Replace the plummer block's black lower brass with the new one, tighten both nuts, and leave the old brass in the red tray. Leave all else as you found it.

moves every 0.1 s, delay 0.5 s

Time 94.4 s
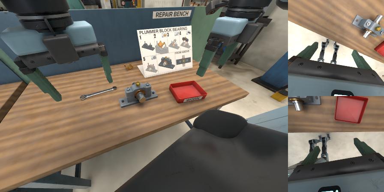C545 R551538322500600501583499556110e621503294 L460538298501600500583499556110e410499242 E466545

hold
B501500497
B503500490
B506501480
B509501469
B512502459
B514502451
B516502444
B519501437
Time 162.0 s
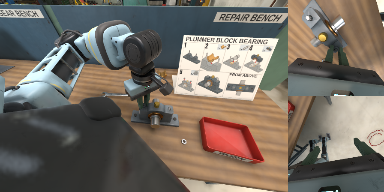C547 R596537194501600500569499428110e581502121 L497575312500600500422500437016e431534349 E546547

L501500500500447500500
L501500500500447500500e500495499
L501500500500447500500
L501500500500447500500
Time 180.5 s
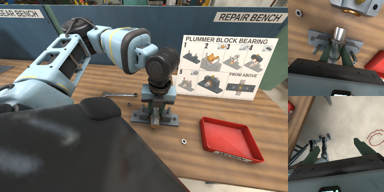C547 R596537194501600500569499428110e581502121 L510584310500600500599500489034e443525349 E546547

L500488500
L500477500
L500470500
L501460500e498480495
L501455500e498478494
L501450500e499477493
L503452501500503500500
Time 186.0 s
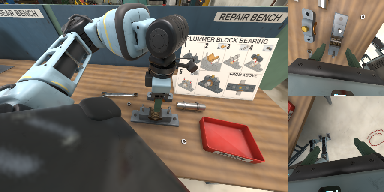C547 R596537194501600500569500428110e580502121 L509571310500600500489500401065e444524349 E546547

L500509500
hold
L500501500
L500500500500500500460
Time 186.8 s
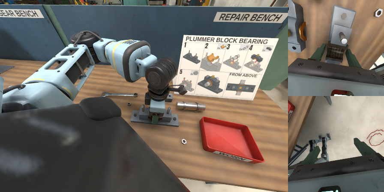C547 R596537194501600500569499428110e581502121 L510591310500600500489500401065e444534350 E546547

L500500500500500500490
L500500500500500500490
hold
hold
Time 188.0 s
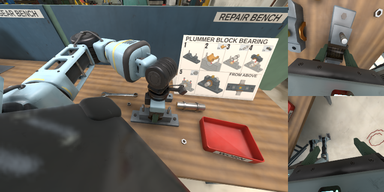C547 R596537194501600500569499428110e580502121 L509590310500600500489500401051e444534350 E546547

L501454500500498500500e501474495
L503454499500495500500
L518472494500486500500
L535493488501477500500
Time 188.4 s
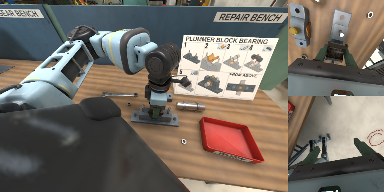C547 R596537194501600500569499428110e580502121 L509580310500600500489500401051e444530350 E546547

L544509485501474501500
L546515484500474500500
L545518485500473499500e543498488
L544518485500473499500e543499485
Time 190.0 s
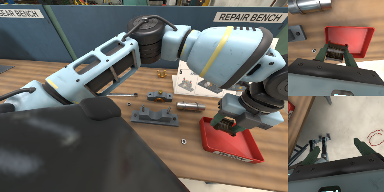C547 R596537194501600500569499428110e580502121 L568580290499600500591501459051e499521326 E546547

L501499500500500500500e501497498
Le501500499
hold
L500499500
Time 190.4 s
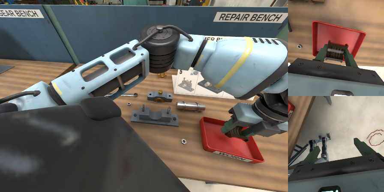C547 R596537194501600500569499428110e580502121 L577584287500600500596500473051e507524319 E546547

hold
hold
hold
L500505500
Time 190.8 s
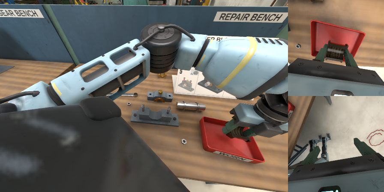C547 R596537194501600500569499428110e580502121 L577583287500600500597500474051e507523318 E546547

L500511500
L499516500
L499519499
L499520499
L500517500
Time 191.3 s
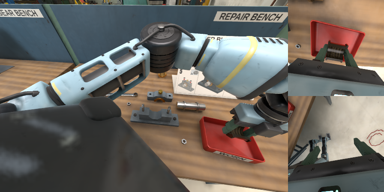C547 R596537194501600500569499428110e580502121 L577583287500600500596500474051e507523318 E546547

L500512500
L500508500500500500510e501501499
L500504500
hold
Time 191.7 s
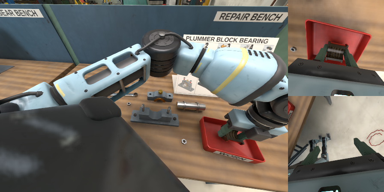C547 R596537194501600500569499428110e580502121 L577591287500600500596500474051e508527318 E546547

hold
hold
hold
L500490500
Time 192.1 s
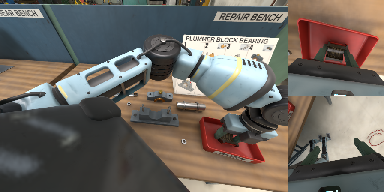C547 R596537194501600500569499428110e580502121 L577597287500600500596500474060e508530319 E546547

L500480500
L500470500
L499465501500501500509
L492465509500505500500e490480506
L483470518500509500500e482481515
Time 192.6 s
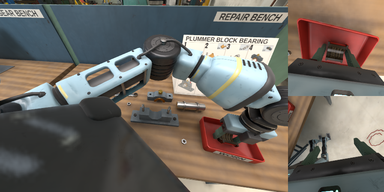C547 R596537194501600500569499428110e580502121 L577596287500600500596500474061e508530318 E546547

L474482529500512500500e472490526
L468495537500513500500e466499532
L465503540500513501500e462502532
L465502539500514501500
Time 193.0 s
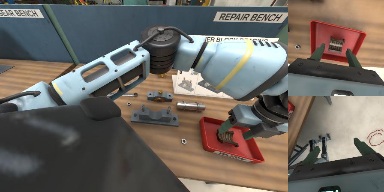C547 R596537194501600500569499428110e580502121 L577583287500600500596500472070e507524319 E546547

L465502538500514501500
L464502539500514501500
L464502540500514501500e459504520
L465502540500514500500e458503517
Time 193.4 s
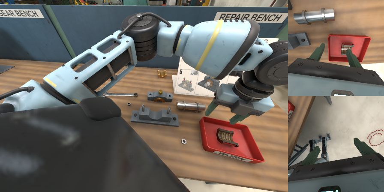C547 R596537194501600500569500428110e581502121 L565577301501600500589499455070e496520329 E546547

L466501539500514500500e460505514
L466502539500514500500e459507512
L465502539500514501500e460506509
L465501539500513501500e463505506
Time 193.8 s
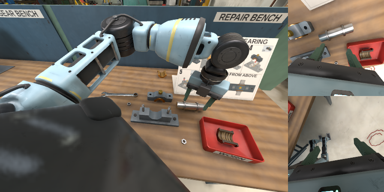C547 R596537194501600500569500428110e581502121 L549578318500600500578500437070e478522341 E546547

L466502539500514500500e464506504
L467502541500514500500
L471503544500514500500
L477503546501514500500
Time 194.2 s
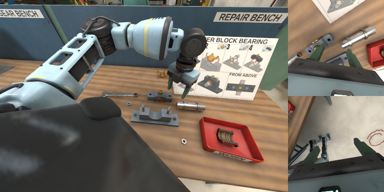C547 R596537194501600500569500428110e581503121 L533579336501600500562500422070e459525348 E546547

L488503549501514501500
L500503551501514501500e513501501
L514505549501514500500e526498500
L524505546501514500500
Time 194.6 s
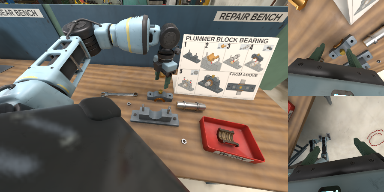C547 R596536194501600500569500428110e580502121 L518579354500600500544499410070e443526349 E546547

L527505539501513500500
L528503534501511500500
L525502529501509500500
L521502523501508500500
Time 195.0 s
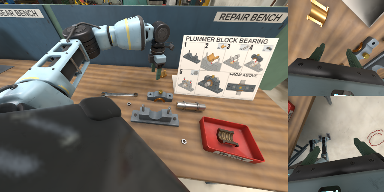C547 R596537194501600500569499428110e581502121 L514581375500600500524500403070e440530350 E546547

L515505515501506500500
L509506508
L505505504501501500500
hold
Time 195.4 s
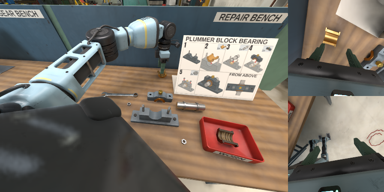C547 R596537194501600500569499428110e581502121 L524583392500600499506499400070e459531348 E546547

L502501500
hold
hold
hold
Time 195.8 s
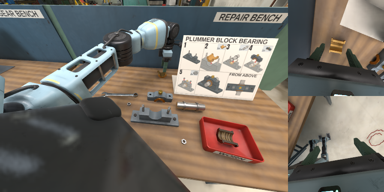C547 R596537194501600500569499428110e580502121 L529586398500600499499499400070e474533344 E546547

hold
hold
hold
L497504498500500500496
L494509495500499500500
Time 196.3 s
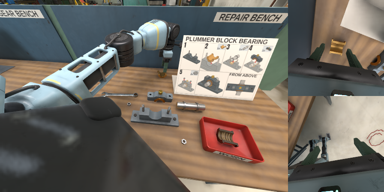C547 R596537194501600500569499428110e581502121 L530586398500600500499500400070e476534344 E546547

L493514495
L495518497500499499500
L498520499
L500518499
L501513500
L500510500
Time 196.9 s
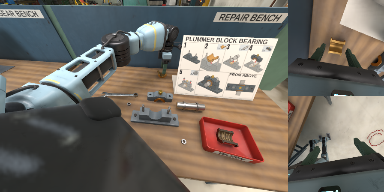C547 R596537194501600500569500428110e581502121 L528589397500600500500500400066e472534345 E546547

L500505500
hold
hold
L500500500500500500460
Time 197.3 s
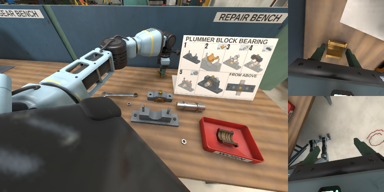C547 R596537194501600500569500428110e581502121 L527597396500600500501500400066e468538347 E546547

L500500500500500500460
L500500500500500500460
L500500500500500500490
L500500500500500500490
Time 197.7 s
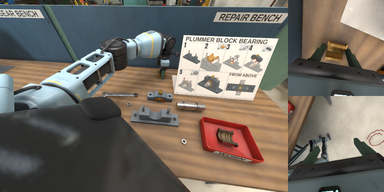C547 R596537194501600500569499428110e581502121 L527598396500600500501500400066e469540347 E546547

L500500500500500500490
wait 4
L500492500e500492500
L500482500
L500471500
L500463500
L499456500
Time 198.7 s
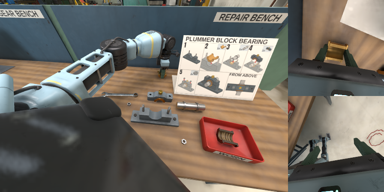C547 R596537194501600500569499428110e581502121 L527598396500600500501500400051e468540347 E546547

L499452498
L495452491
L491456482500501501500e480475500
L485470472
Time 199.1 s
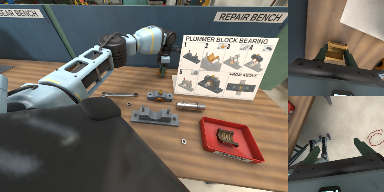C547 R596537194501600500569499428110e580502121 L527591396501600500501500400051e468535347 E546547

L482484464499502500500
L481491459
L482493454499502500500
L484494450
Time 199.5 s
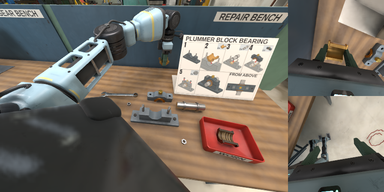C547 R596537194501600500569499428110e580502121 L526572395501600500500500400051e467527346 E546547

L487494448499502500500e474495499
L490496447
L492496447499502500500
L493496447
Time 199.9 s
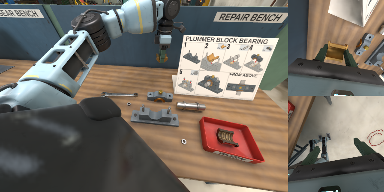C547 R596537194501600500569500428110e581502121 L520562380500600501498501400051e451521348 E546547

L494496447499502501500
L495497447
L496497447499502500500e503491498
L496497447e506488497
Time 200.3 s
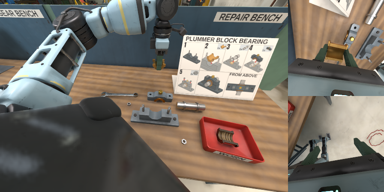C547 R596537194501600500569500428110e581502121 L514560358501600501495501400051e439520348 E546547

L495497447499502500500e510488497
L496509456
L498529471
L499542485498501501500
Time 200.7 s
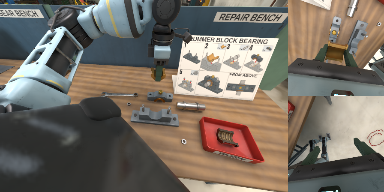C547 R596537194501600500569499428110e581502121 L511558335500600501493501400051e438519347 E546547

L500544495
L500539499e499516505
L499532500e499512503
L499523499e501510502
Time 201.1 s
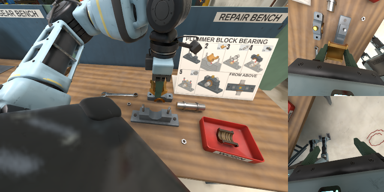C547 R596537194501600500569499428110e580502121 L510559314501600501490502401051e441515347 E546547

L500515500e502507501
L501508500
L501503500
hold
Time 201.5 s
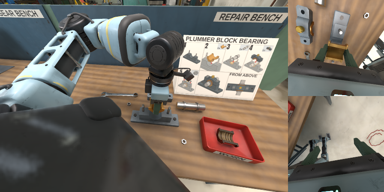C547 R596537194501600500569499428110e580502121 L509577310500600500489500401051e443522348 E546547

hold
hold
hold
hold
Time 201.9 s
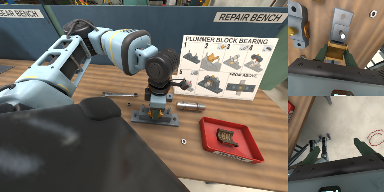C547 R596537194501600500569499428110e580502121 L509585310500600500489500401051e444526349 E546547

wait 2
L500502500501500499500
L501504499501500498500
L501505499501500498500
L500504500
L500502500
L500500500
hold
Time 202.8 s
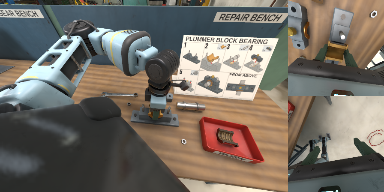C547 R596537194501600500569499428110e581502121 L510586310500600501489501401051e444526349 E546547

hold
L500502500
L500505500
L500506500
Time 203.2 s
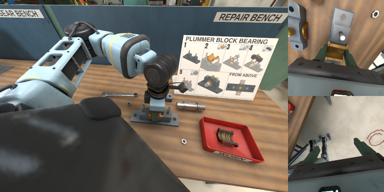C547 R596537194501600500569499428110e581502121 L510588310502600502489502401051e443527349 E546547

L500506500
hold
hold
L500501500500500500515
hold
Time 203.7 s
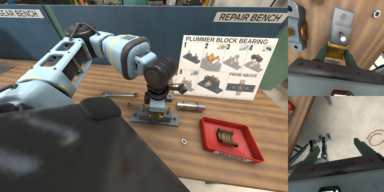C547 R596537194501600500569499428110e581502121 L510589310502600502489502401051e443528350 E546547

hold
hold
L500499500
L500491500
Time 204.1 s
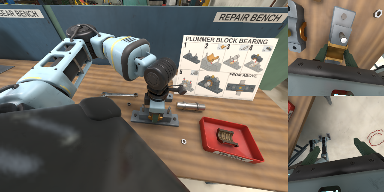C547 R596537194501600500569499428110e581502121 L510591310502600501489502401053e444529350 E546547

L500482500
L500473500
L500466500e498481496
L500459500
L502456501500500501483
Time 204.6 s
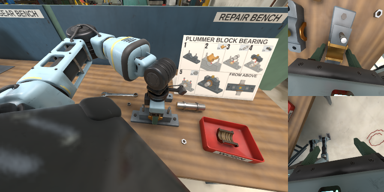C547 R596537194501600500569499428110e581502121 L510590310502600501489502401066e444529350 E546547

L513465504
L525479508
L535498512e528496497
L541514514e532503498
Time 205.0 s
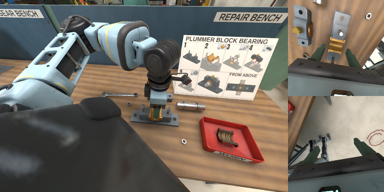C547 R596537194501600500569499428110e581502121 L510577310502600501489502401066e443523349 E546547

L544521515500500500500e536508497
L545522515e536511496
L544521514e536511494
L541520514500500500500e532509493
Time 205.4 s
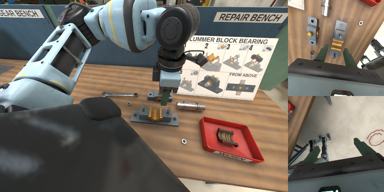C547 R596537194501600500569499428110e581502121 L517564313502600501489501401049e447517347 E546547

L536518513
L531515511
L523512508
L516509505
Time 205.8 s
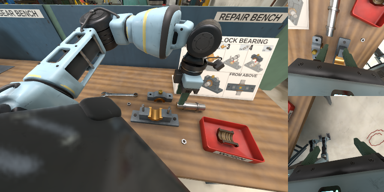C547 R596537194501600500569499428110e580502121 L536572319500600500489500401049e462519346 E546547

L509507503
L503504501
L501502500
hold
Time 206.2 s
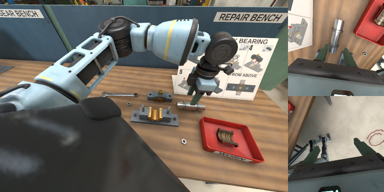C547 R596537194501600500569499428110e580502121 L551580324500600500489500401049e475523342 E546547

hold
hold
hold
hold
